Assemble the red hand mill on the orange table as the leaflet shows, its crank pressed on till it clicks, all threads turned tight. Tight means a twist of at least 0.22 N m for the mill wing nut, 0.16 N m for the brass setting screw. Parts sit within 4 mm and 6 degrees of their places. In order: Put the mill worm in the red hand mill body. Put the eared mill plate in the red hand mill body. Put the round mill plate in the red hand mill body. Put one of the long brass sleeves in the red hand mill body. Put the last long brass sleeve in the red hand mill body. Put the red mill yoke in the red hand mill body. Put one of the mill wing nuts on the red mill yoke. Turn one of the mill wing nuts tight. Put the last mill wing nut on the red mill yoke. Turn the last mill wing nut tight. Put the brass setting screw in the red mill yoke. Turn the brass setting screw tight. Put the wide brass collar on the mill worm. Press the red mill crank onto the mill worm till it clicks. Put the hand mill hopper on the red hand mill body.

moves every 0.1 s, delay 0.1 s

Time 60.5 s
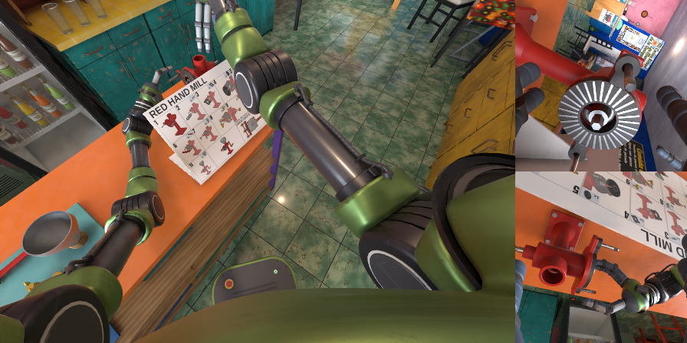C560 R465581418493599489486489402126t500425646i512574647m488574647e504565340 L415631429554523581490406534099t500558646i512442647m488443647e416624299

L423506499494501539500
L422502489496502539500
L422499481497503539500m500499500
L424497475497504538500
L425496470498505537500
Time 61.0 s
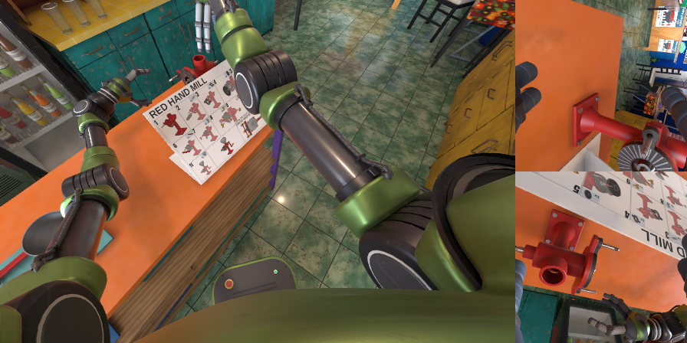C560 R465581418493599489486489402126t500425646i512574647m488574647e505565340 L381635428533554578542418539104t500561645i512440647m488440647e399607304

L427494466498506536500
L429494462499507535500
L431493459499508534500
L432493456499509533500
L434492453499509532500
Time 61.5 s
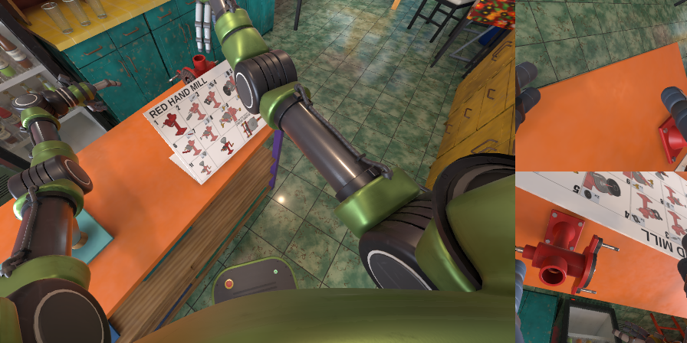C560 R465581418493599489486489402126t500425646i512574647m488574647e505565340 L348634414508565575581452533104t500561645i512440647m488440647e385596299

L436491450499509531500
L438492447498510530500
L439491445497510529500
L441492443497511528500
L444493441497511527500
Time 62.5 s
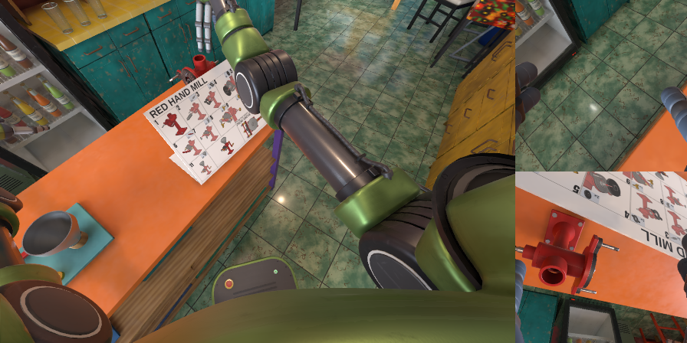C560 R466581418493599489486489402126t500425646i512574647m488574647e505565340 L295629367478563574595531502104t500561645i512440647m488440647e365588279

L460498428493512521500
L463499426492512520500
L466500425491512518500
L469501423490512517500
L472502422490512516500
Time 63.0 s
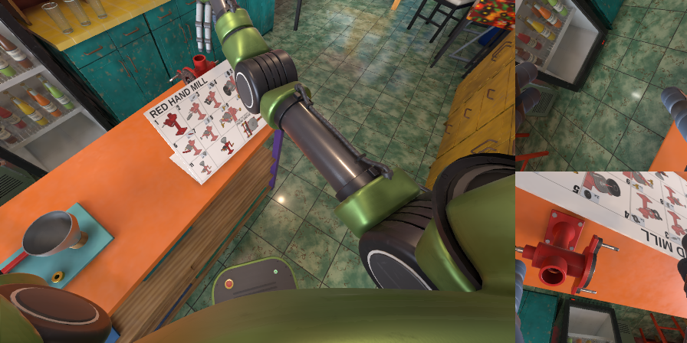C560 R466581418493599489486489402126t500425646i512574647m488574647e505565340 L278629337472563572580556481104t500561645i512440647m488440647e359589266

L475503421490512515500
L479504420489512513500
L482505419488512512500
L485506419487511511500
L488508418487511509500
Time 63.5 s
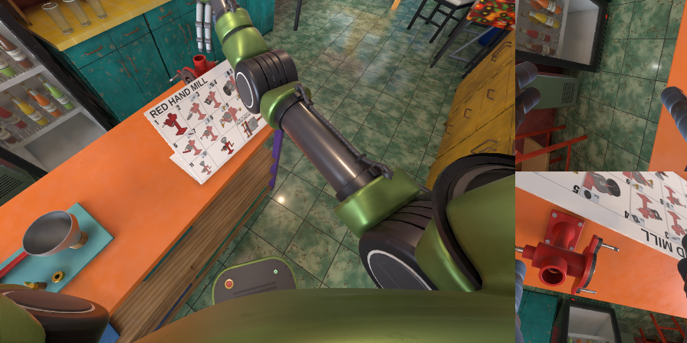C560 R466581418493599489486489402126t500425646i512574647m488574647e505565341 L266631303471568567562567459104t500561645i512440647m488440647e356591252

L491508418487511508500
L493509418487510507500
L496509418486510506500
L499509418486510505500
L502509418485510504500
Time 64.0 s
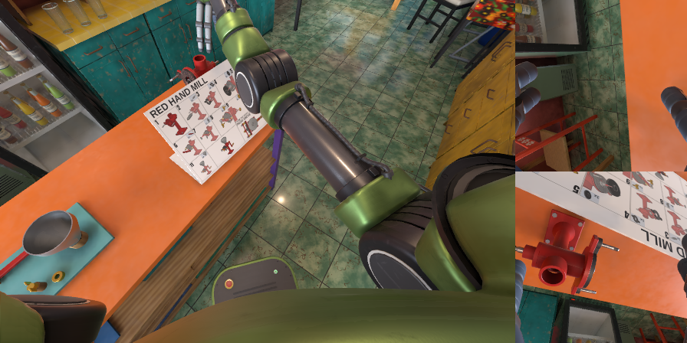C560 R466581418493599489486489402126t500425646i512574647m488574647e505565341 L262636268473577558546563437104t500561645i512440647m488440647e355593239

L505510418485509503500
L507511418485509502500
L510510419485509500500
L512510419485509499500
L515510420484508498500
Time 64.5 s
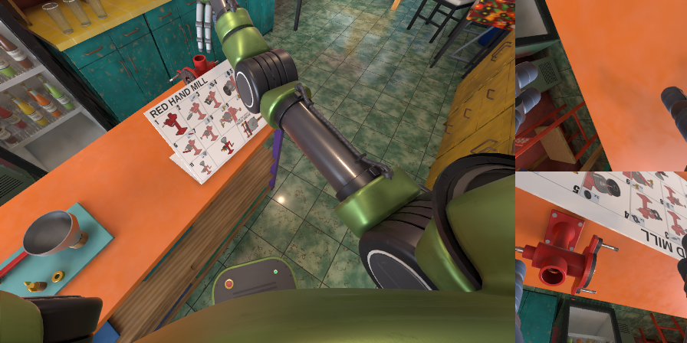C560 R466581419493599489486489402126t500425646i512574647m488574647e505565341 L264641233478587544534549420104t500561645i512440647m488440647e356595227

L517511420484508497500
L519511421484508496500
L520510421484508496500
L523510421484508495500
L525510422484508494500
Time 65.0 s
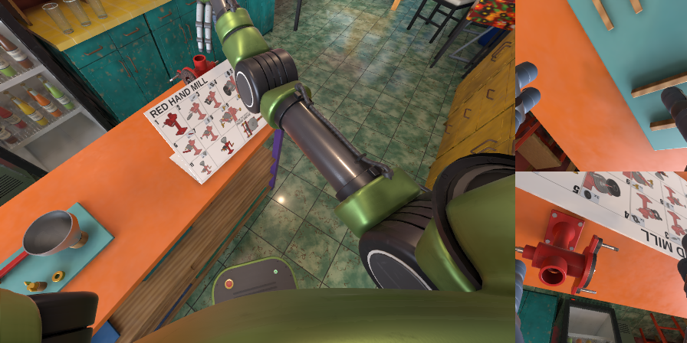C560 R466581419493599489486489402126t500425646i512574647m488574647e505565341 L270646199487596525525527407104t500561645i512440647m488440647e358598216

L525510426484508493500
L524511432485508492500
L520512446488507493500
L515512461491505495500
L510509479
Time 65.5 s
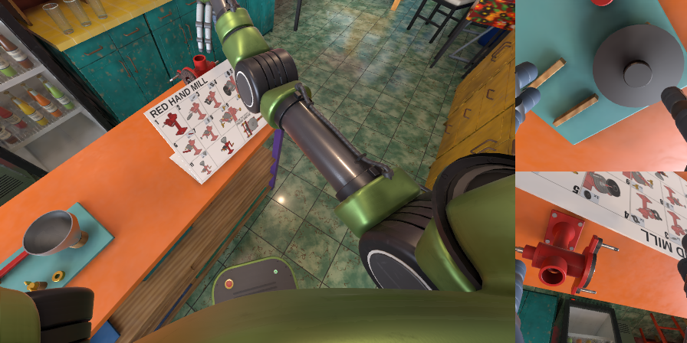C559 R466581419493599489486489402126t500425646i512574647m488574647e505565341 L279651170498600505516506401104t500561645i512440647m488440647e361599209

L506504490497501499500
L503501497
hold
hold
hold
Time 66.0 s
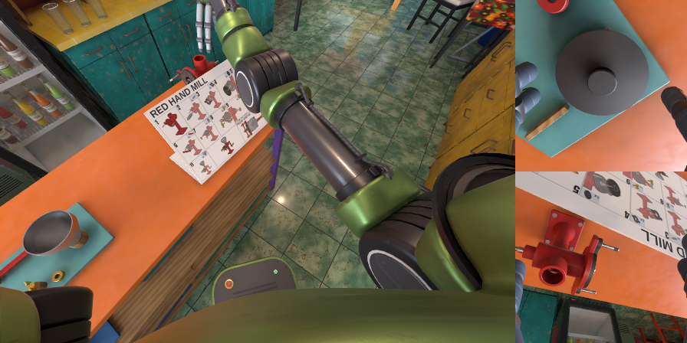C560 R466581419493599489486489402126t500425646i512574647m488574647e505565341 L281653166500600502514502401104t500561645i512440647m488440647e361599208

L501503499
L502508499
L502512499
L502514499
L502512499
L501509499
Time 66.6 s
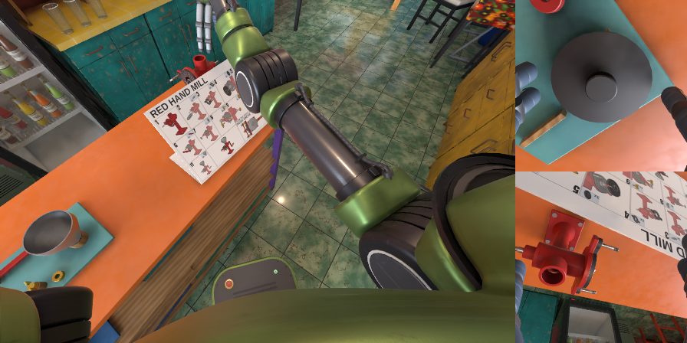C560 R466581419493599489486489402126t500425646i512574647m488574647e505565341 L281658166500600502514502401104t500561645i512440647m488440647e361599208

hold
hold
L502500500
hold
hold
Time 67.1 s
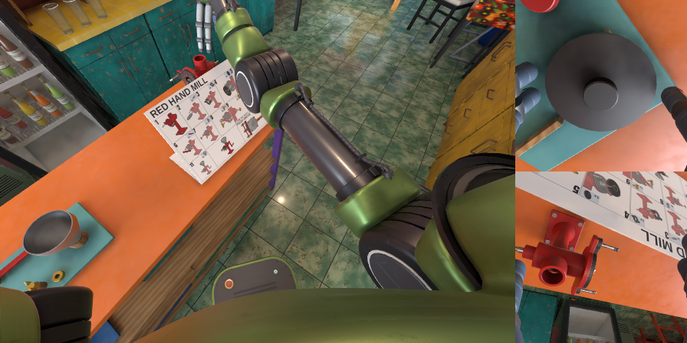C559 R466581419493599489486489402126t500425646i512574647m488574647e505565341 L281660166500600502514502401104t500561645i512440647m488440647e361599208

hold
Lt500495500i500504500m500504500
hold
Lt500495500i500504500m500505500
Lt500495500i500505500m500505500
Lt500495500m500505500
Lt500495500i500505500m500505500
Lt500495500i500505500m500505500
Lt500500501i500505500m500505500
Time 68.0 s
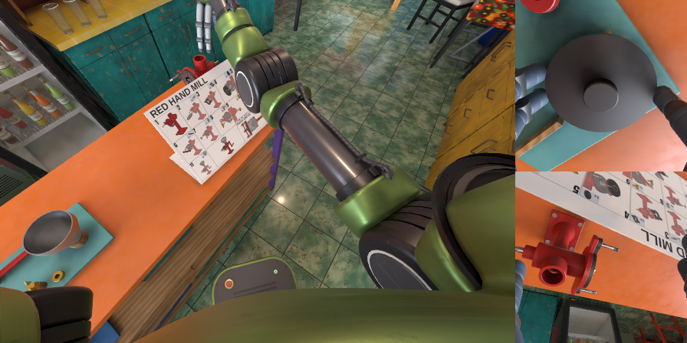C560 R466581419493599489486489402126t500425646i512574647m488574647e505565341 L281660166500600502514502401086t500553646i512449647m488450647e361599208

Lt500495500i500503500m500503500
Lt500486500i500508500m500508500
Lt500478498i500514500m500514500
Lt500477498i500516500m500516500
Lt500477498i500518499m500518499
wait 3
L501489507
L499481517501501499500
L496478537502504498500
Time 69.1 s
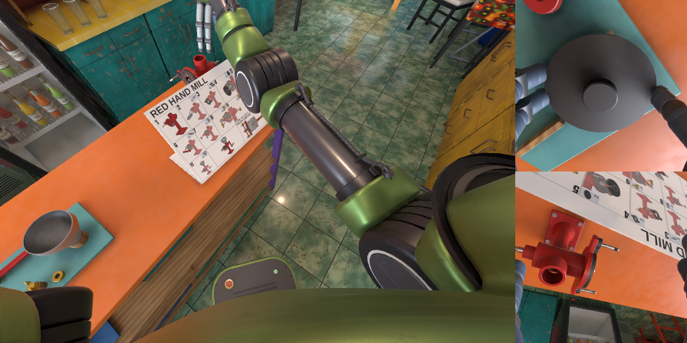C559 R466581419493599490486489402126t500425646i512574647m488574647e505565341 L281658168500600502514502401083t500550645i512449646m488450646e361600209

L493481556504506496500
L492487571505508495500
L492490578505509495500
L494493581506509496500
L496494582506509496500
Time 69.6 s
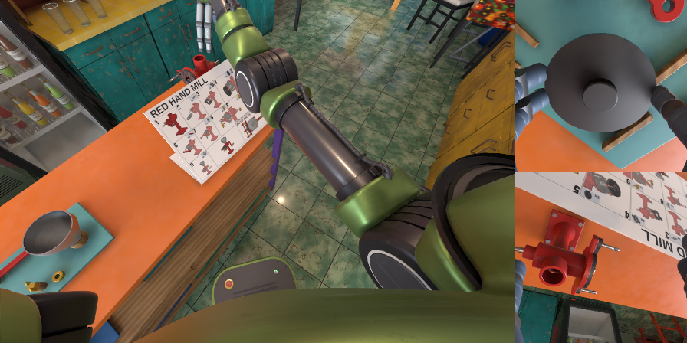C560 R466581419493599489486489402126t500425646i512574647m488574647e506565341 L277653196507599508503507400083t500550645i512449646m488450646e359601222

L499495582507509496500
L501495582507509497500
L504496581507509497500
L506496582507509497500
L509496581508509497500
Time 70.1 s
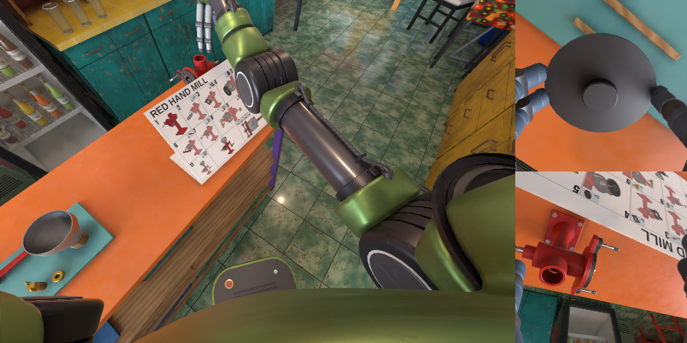C560 R466581419493599489486489402126t500425646i512574647m488574647e505565341 L278652232514598515491517402083t500550645i512449646m488450646e358601237

L511496581508509498500
L513496581508508498500
L515496580508508498500
L518495580509508498500
L520495579510508499500
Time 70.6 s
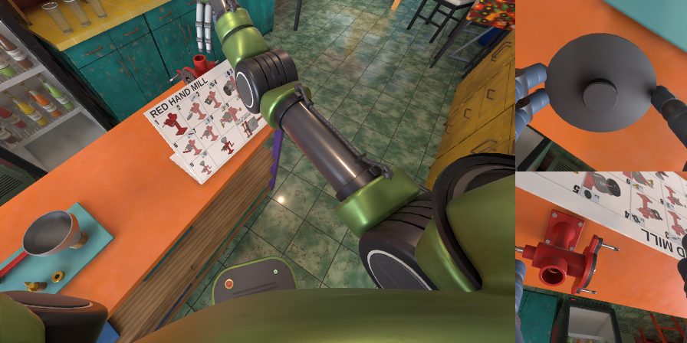C560 R466581418493599489486489402126t500425646i512574647m488574647e505565341 L283652267520595524479528406083t500550645i512449646m488450646e360602252

L523494578510508499500
L525494577510507499500
L527494577510507498500
L529494576511506498500
L531493575511506498500
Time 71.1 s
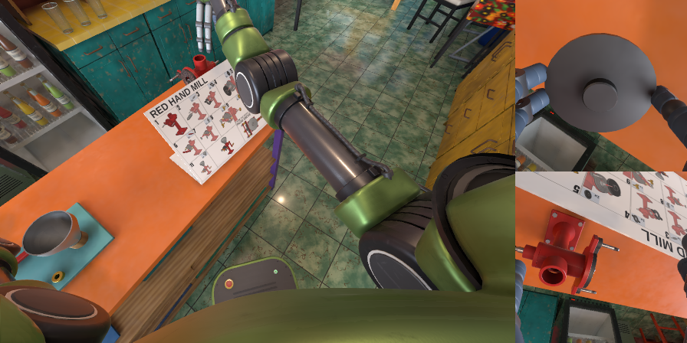C560 R466581418493599489486489402126t500425646i512574647m488574647e505565340 L293650301525590535470542414083t500550645i512449646m488450646e365604265

L534492574511506498500
L536492573512505497500
L538491572512504497500
L540491570513504496500
L542490569513503496500
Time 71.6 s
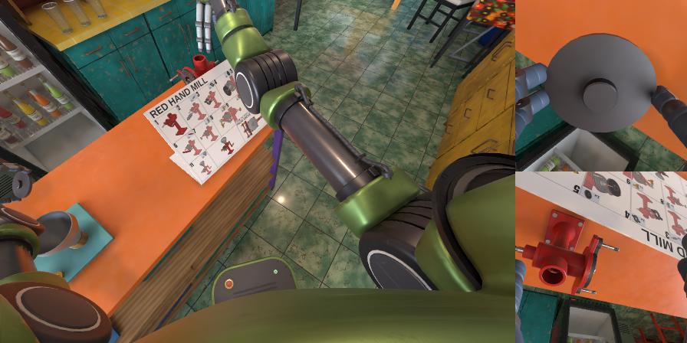C560 R466581418493599489486489402126t500425646i512574647m488574647e505565340 L308648333532582547467556424083t500550645i512449646m488450646e371605276

L544489567513503495500
L546487566514502495500
L549485564514501494500
L551485563514500492500
L553484561514500491500
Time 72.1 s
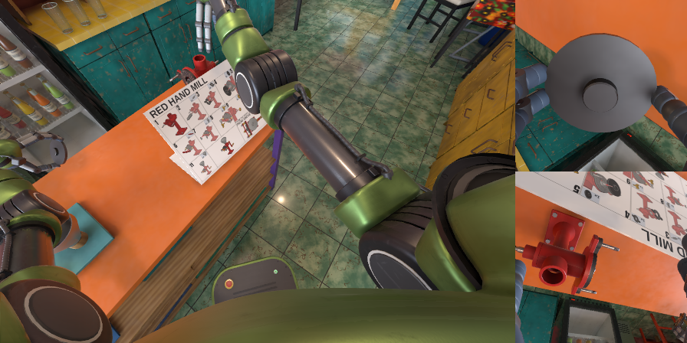C560 R466581418493599489486489402126t500425646i512574647m488574647e505565340 L328643362539569561470572438083t500550645i512449646m488450646e379607285

L554483559514499490500
L556482556514498488500
L558480555513498487500
L560479552513497485500
L562479549512496483500
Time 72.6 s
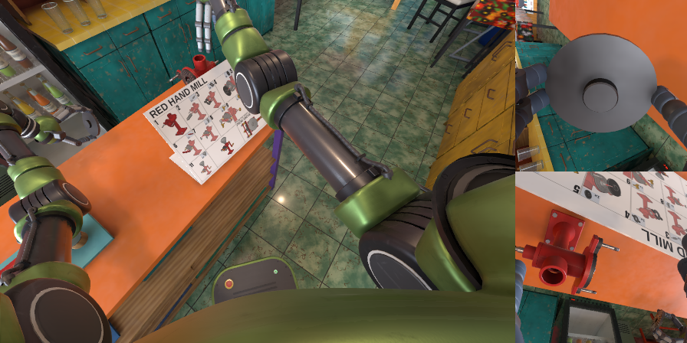C560 R466581418493599489486489402126t500425646i512574647m488574647e505565340 L352636387548548574486587453083t500550645i512450646m488450646e387610292

L564479546511496480500
L566477543510495477500
L569478540508495474500
L572479536505495472500
L575481532502495469500
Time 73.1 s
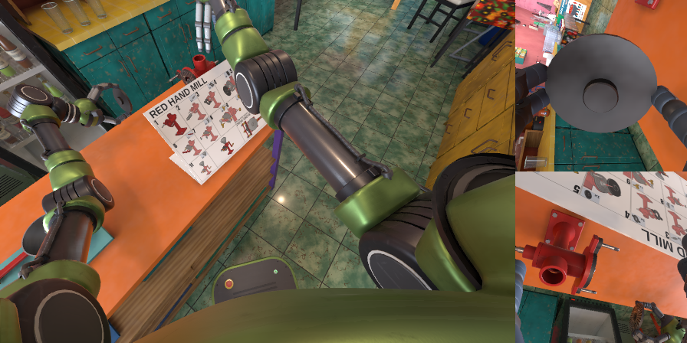C560 R466581418493599489486489402126t500425646i512574647m488574647e505565340 L380627406554521582519591464083t500550645i512450646m488450646e397614297

L577485527499496467500
L580491522495498465500
L580496517491500465500
L578503513488502467500
L572508511487503472500
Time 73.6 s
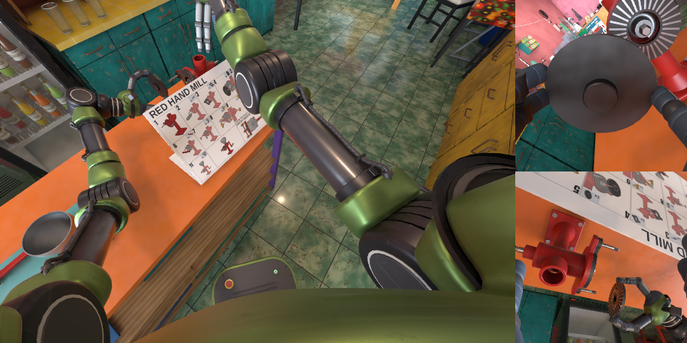C560 R465581418493599489486489402126t500425646i512574647m488574647e504565340 L413623416556501583561567458083t500550645i512450646m488450646e410621299

L558508512490503480500
L541506513493502488500
L523502509
L511500504
L504498500500501500500
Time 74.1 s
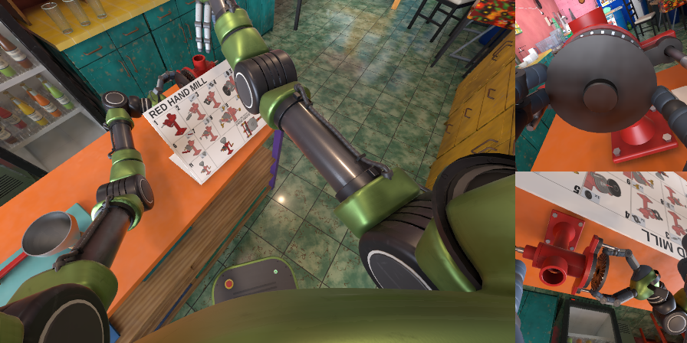C560 R465581418493599489486489402126t500425646i512574647m488574647e504565340 L430626420558499582571550450083t500550645i512450646m488450646e416621302

hold
hold
hold
L501498499501500500500
L502498500
L503498501
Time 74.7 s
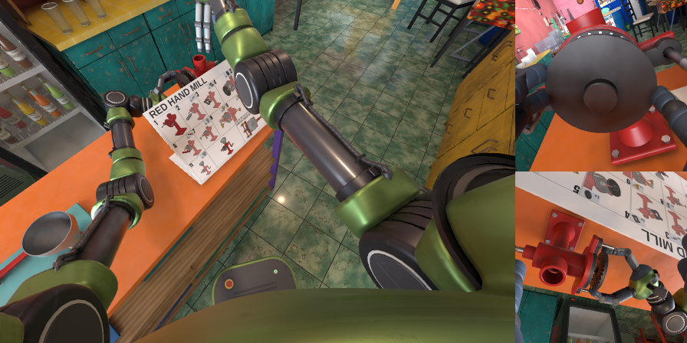C560 R465581418493599489486489402126t500425646i512574647m488574647e504565340 L430626420558499581571550450083t500550645i512450646m488450646e416620303

L504498503
L505498504
L505498504501500501500
L504498502503500503500
L504498501505500507500
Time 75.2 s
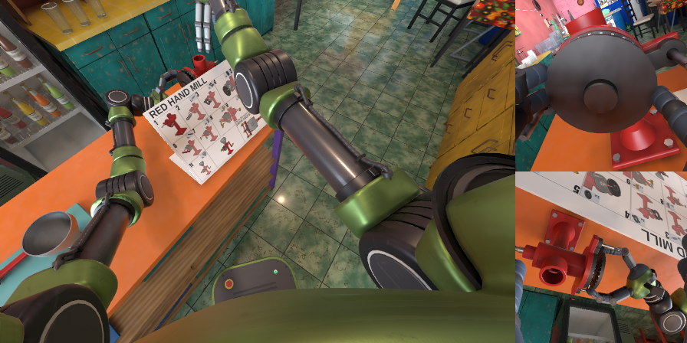C560 R465581418493599489486489402126t500425646i512574647m488574647e504565340 L431626422559498581570551450083t500550645i512450646m488450646e417619304

L504498501508500511500
L503498501511500516500
L503498501514500519500
L503498501515500521500
L503498501516500521500
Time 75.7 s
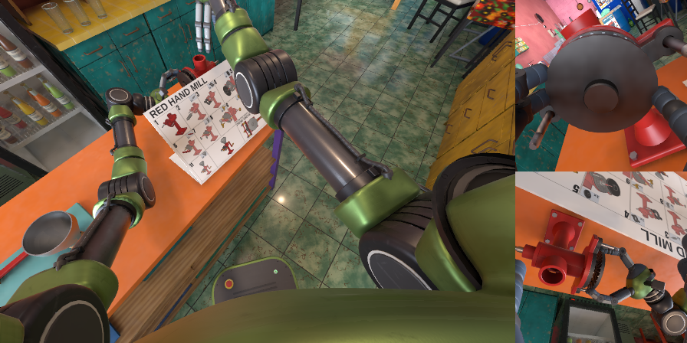C560 R465581418493599489486489402126t500425646i512574647m488574647e505565340 L431626422559498581559570459083t500550645i512450646m488451646e418621303

L503498500516500522500
L501498498516500522500
L501498497515500522500
L501498498515500521500
L501498498514500519500
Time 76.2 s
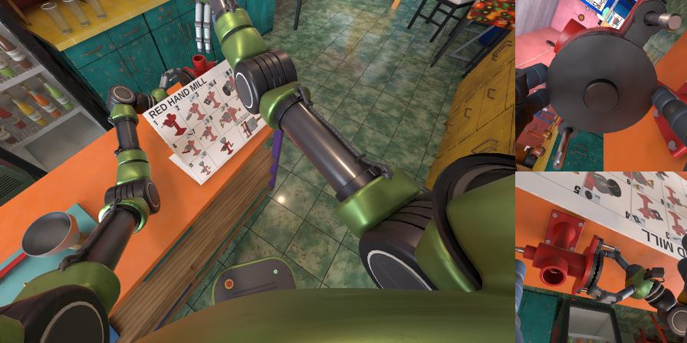C560 R465581418493599489486489402126t500425646i512574647m488574647e504565340 L431626422560498580532592478083t500550645i512450646m488451646e420625300

L501498499513499517500
L501498499510499514500
L502498499507500509500
hold
hold
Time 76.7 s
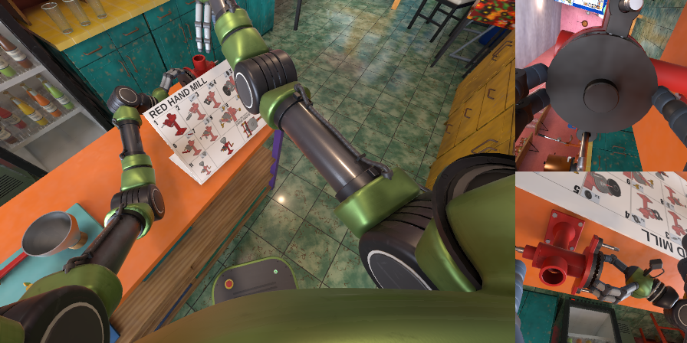C560 R465581418493599489486489402126t500425646i512574647m488574647e504565340 L431626423560498580512599493083t500550645i512450646m488451646e422627298

hold
hold
L502498500
L504498502
L505498503
L505498503
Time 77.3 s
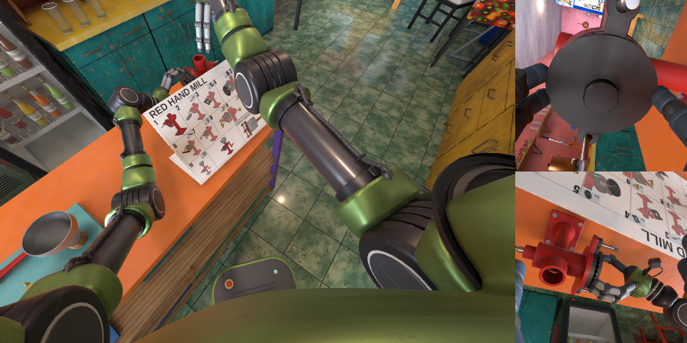C560 R465581418493599489486489402126t500425646i512574647m488574647e504565340 L432626423560498580512599493083t500550645i512450646m488451646e422627299

L503498502
hold
L502498500
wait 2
Lt500488500i500508500m500508500
Lt500501500i500500501m500500501
Lt500501500i500499500m500499500
Lt500502500i500497500m500497500
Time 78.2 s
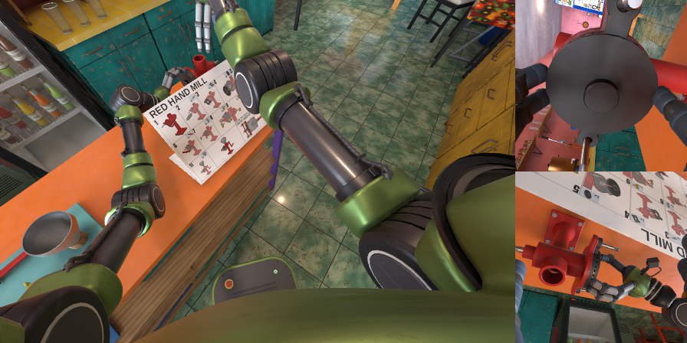C560 R465581418493599489486489402126t500425646i512574647m488574647e505565340 L432626424560498580512599493086t500553645i512449647m488450647e423626299

Lt500502500i500496500m500496500
Lt500507500i500492500m500492500
Lt500509500i500492500m500492500
Lt500506501i500495500
hold
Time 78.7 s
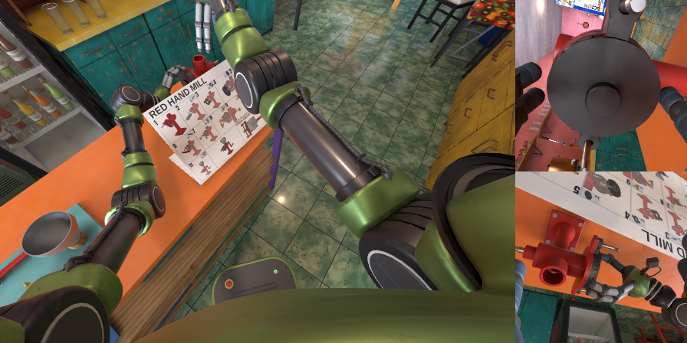C560 R465581418493599489486489402126t500425646i512574647m488574647e504565340 L432626424560498580512599494103t500561645i512441647m488441647e422626299

Lt500499500
L501500499t500499500
hold
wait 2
L494497490500500501500
L485493481499500503500
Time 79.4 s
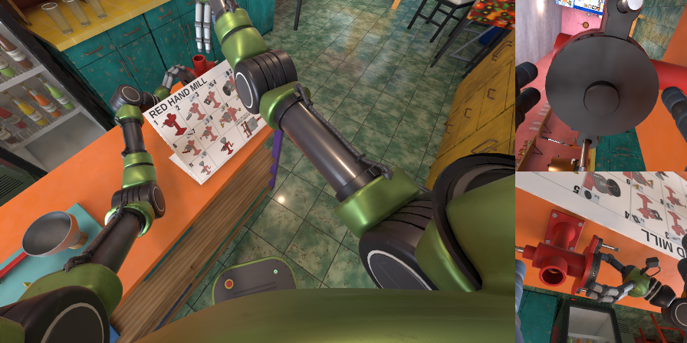C560 R465581418493599489486489402126t500425646i512574647m488574647e504565340 L432626424560498580512599493104t500561645i512440647m488440647e422627299

L472481479496499510500
L463467482494499519500
L454455487493498526500
L448449491494497530500
L444448492495497531500
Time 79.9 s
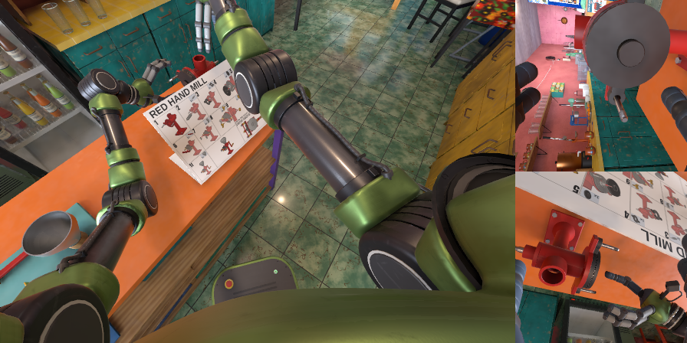C560 R465581418493599489486489402126t500425646i512574647m488574647e504565340 L416614417556520580485598486104t500561645i512440647m488440647e416622301

L442448490496497530500
L441449488498498529500
L441450486500499528500
L440452485502500527500
L440453485505501527500
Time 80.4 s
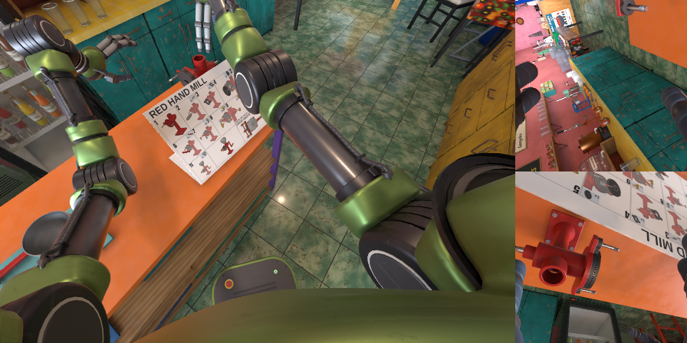C560 R465581418493599489486489402126t500425646i512574647m488574647e504565340 L390593413541542581446583484104t500561645i512440647m488440647e407607308

L439454487509501526500
L440455488512500526500
L446457489513498523500
L454460490512497520500
L465467490509496515500
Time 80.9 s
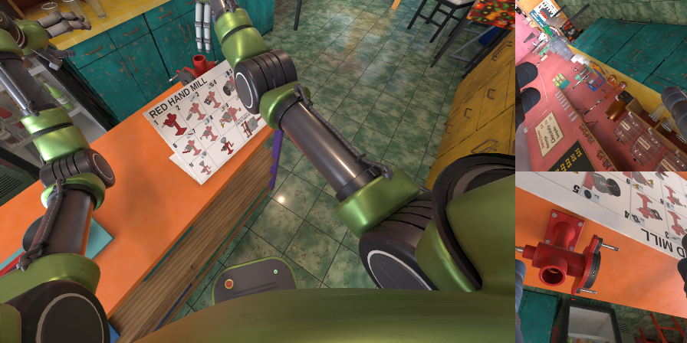C560 R465581418493599489486489402126t500425646i512574647m488574647e505565340 L364575409525541588421560495104t500561645i512440647m488440647e398600307

L476475491506496510500
L487485493503497506500
hold
hold
hold
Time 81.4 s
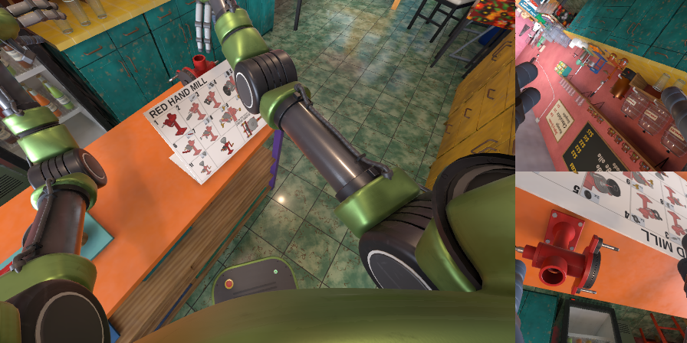C560 R465581418493599489486489402126t500425646i512574647m488574647e505565340 L357569406518538591415553495104t500561645i512440647m488440647e396599306

hold
R502497498 L502496499
R502492498e500489500 L502491499e500491501
R502484498e500481500 L502483499e500483501
R502475498e500472500 L502475499e500475501
R502469498e500465500 L502468498e499469502
R502468498e500464500 L502467498e499468502
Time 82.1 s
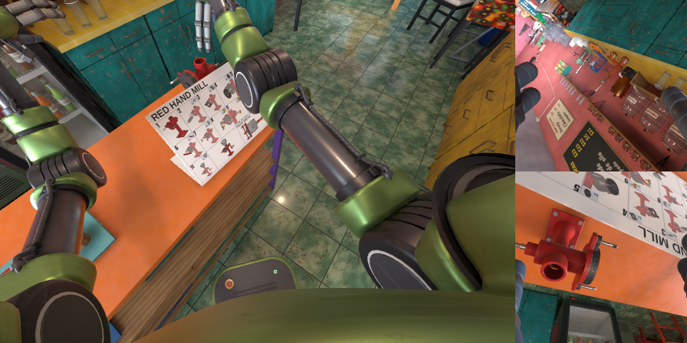C560 R465580418493599489486489402126t500425646i512574647m488574647e505563340 L358568406518538591415553495104t500561645i512440647m488440647e396597306

R502469498e500465500 L502468499e499469502
R502474499e500470500 L501473499e500473501
R502474499e500471500 L501474499e500473501
R502475499e500471500 L501474499e500473500
R502472498e500469500 L502472499e500471501
